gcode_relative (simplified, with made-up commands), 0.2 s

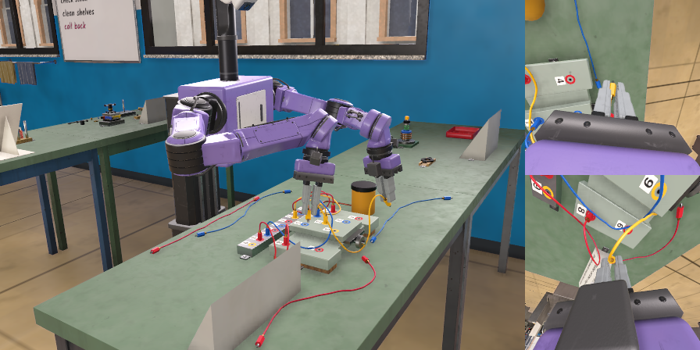R 446 -308 162, -3 -27 -96, 86 49 -16, 12. L 586 -59 133, 18 8 -98, 91 -39 14, 12. Base. Camera 876 -1396 605, -44 85 -29, 89 45 -3

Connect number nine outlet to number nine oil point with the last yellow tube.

T1 G91 G1 X-40.0 Y3.0 Z10.1 A6.3 B3.2 C3.2 S0.1
T2 G91 G1 X-21.1 Y-40.9 Z9.9 A-6.8 B3.4 C2.1 S0.1
